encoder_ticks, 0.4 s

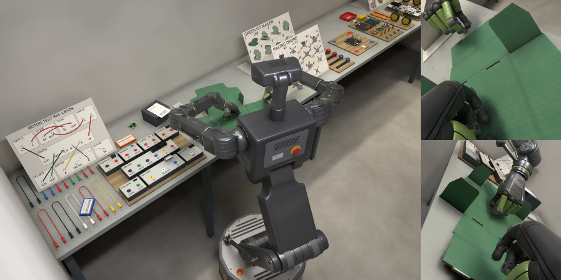R joints 60 55 -67 67 132 -76 -90, 493 -276 875, 0 32 -95, 3 95 32, 17, tips 17 25 106, 17 69 108, 6 44 74, -10 40 66, -22 39 59. L joints 79 21 -97 81 100 -42 -30, 493 -39 845, 1 -2 -100, -15 99 -2, 5, tips 17 -33 103, 18 -62 104, 7 -43 72, -10 -41 64, -21 -39 58. Torso joints 407. Base. Camera -916 671 2212, 67 -27 -69, -41 -91 -3
2735,2670,1285,2810,3548,1182,1024,17,17,25,106,17,69,108,6,44,74,-10,40,66,-22,39,59,2948,2284,939,2965,3186,1569,1707,5,17,-33,103,18,-62,104,7,-43,72,-10,-41,64,-21,-39,58,407,0,0,2048

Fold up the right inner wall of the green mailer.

2729,2662,1280,2804,3530,1192,1020,18,17,24,106,16,70,108,6,44,74,-10,40,66,-21,39,59,2934,2281,930,2953,3183,1570,1696,10,17,-29,106,17,-65,108,7,-43,73,-10,-40,65,-21,-39,58,406,0,0,2048
